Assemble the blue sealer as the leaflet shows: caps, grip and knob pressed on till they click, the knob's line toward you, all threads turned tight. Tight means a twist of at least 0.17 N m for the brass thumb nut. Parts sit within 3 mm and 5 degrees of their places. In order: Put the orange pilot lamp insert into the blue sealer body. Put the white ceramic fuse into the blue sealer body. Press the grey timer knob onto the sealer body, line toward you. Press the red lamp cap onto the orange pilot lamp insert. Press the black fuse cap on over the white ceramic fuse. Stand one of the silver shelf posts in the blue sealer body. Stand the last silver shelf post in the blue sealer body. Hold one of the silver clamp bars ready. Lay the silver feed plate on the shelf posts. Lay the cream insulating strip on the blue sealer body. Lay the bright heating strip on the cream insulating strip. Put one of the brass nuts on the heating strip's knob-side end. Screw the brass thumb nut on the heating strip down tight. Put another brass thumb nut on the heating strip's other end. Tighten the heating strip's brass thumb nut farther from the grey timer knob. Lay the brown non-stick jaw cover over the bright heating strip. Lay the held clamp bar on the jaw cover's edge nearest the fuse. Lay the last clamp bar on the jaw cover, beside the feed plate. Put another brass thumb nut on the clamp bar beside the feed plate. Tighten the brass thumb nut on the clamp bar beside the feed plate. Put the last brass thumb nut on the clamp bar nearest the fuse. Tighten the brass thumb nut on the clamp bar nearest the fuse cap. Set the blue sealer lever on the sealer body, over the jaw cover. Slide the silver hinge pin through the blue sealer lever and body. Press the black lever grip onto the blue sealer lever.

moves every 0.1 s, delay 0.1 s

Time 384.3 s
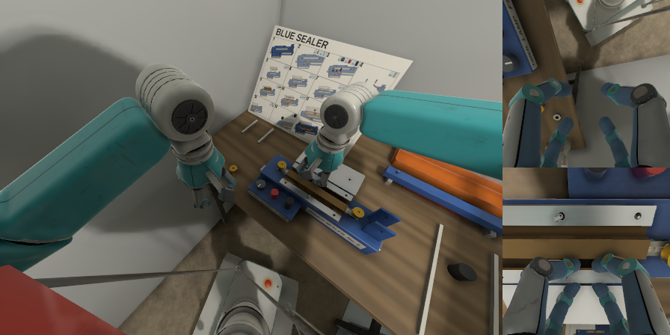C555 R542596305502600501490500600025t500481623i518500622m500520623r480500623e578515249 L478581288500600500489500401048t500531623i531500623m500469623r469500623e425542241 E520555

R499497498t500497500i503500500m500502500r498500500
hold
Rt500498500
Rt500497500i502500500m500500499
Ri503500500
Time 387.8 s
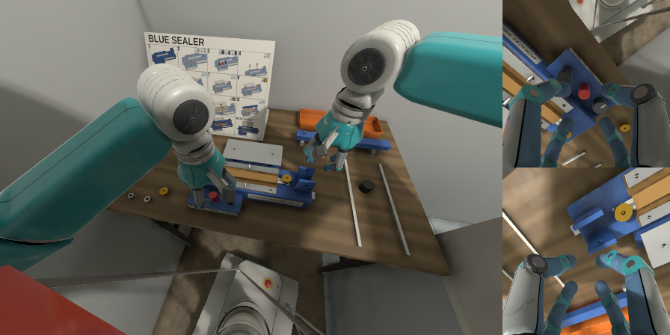C555 R542576305502600500490500599034t500476623i524500623m500523623r477500623e587511250 L478581288500600500489500401048t500531623i531500623m500469623r469500623e425542241 E520555

R499499500 L499499499
hold
hold
hold
hold
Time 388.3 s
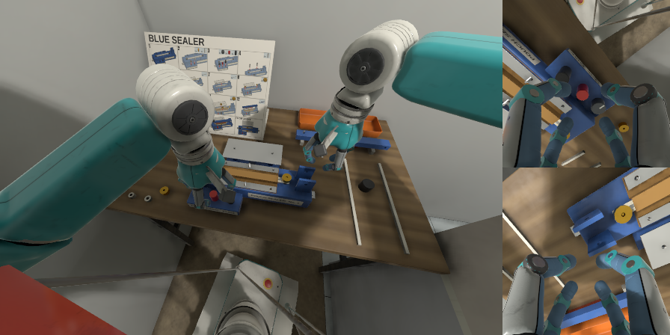C555 R542576305502600500490500599034t500476623i524500623m500523623r477500623e587511250 L478581288500600500489500401048t500531623i531500623m500469623r469500623e425542241 E520555

hold
hold
L500497500t500496500i496500500m500504500r505500500 B500500500
L500496499
L500496498m500504500r505500500
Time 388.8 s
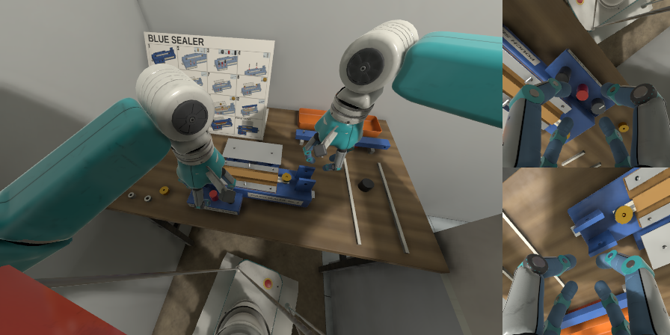C555 R542576305502600500490500599034t500476623i524500623m500523623r477500623e587511250 L478580288500600500489500401045t500529623i530500623m500471623r471500623e425542241 E520555

R498498500 L499498499t500497500i496500500m500504500r505500500
L499499501t500497500i496500500m500504500
R499499501 Lt500499501i498500501m500501501r501500500
Lt500497500i495500499m500505499r506500498
Lt500498500i498500500m500502500r501500500
